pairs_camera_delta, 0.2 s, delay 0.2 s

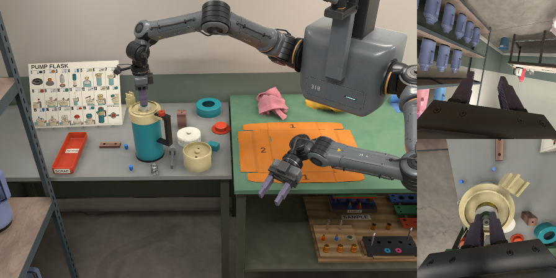R -256 -151 1769, 2 82 57, -12 -56 82, 16. L 193 182 1402, -56 74 -36, 78 34 -52, 49. Base. Camera 1876, -3 -82 -57

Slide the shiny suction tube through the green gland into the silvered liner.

R: position x=+0 y=+0 z=+0 grip=+19 | L: position x=+0 y=+0 z=+0
